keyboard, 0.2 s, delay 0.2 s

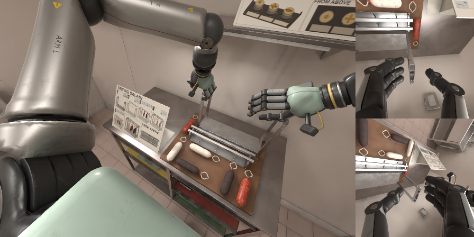R 261 299 314, -56 72 42, -78 -63 4, 46, tips 0 -33 145, 23 31 146, 0 31 146, -23 31 146. L 105 366 529, 9 89 45, -82 -19 55, 46, tips 0 33 145, 23 -31 147, 0 -31 147, -23 -31 147. Base. Camera 1589, 0 72 69, 100 0 0

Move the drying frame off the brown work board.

R> d3 f14 w3 i6 q12 l11
